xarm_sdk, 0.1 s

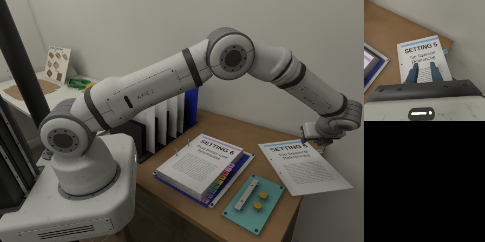R 781 102 115, 12 61 -78, 98 -20 0, 30. Base. Camera 280 -510 609, 8 87 -49, 99 -14 -8
arm.set_servo_cartesian([781.2, 101.6, 115.1, -179.9, -38.5, 78.6])
arm.set_gripper_position(232)
base.move(0.0, 0.0, 0.0)

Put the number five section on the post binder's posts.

arm.set_servo_cartesian([768.7, 78.0, 116.4, -155.0, -42.4, 47.6])
base.move(0.3, 0.0, 0.0)
